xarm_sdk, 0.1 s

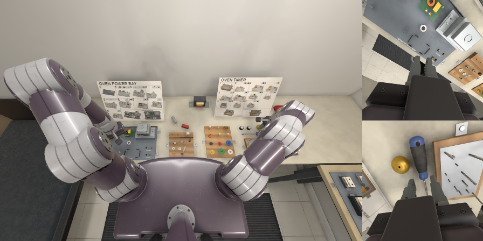R 412 -556 62, 1 0 -100, -100 0 -1, 35. L 308 327 208, 0 0 -100, 47 -88 0, 14. Base. Camera 32 -2 902, 48 0 -87, -1 -100 0
right.set_servo_cartesian([412.0, -556.4, 61.8, -179.6, 0.2, -89.8])
right.set_gripper_position(314)
left.set_servo_cartesian([307.9, 326.8, 207.7, -179.9, -0.3, 27.9])
left.set_gripper_position(124)
base.move(0.0, 0.0, 0.0)

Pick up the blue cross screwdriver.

right.set_servo_cartesian([412.2, -556.3, 62.2, -179.6, 0.2, -89.9])
left.set_servo_cartesian([307.8, 326.7, 207.7, -179.9, -0.4, 27.9])
base.move(0.1, -0.1, 0.0)
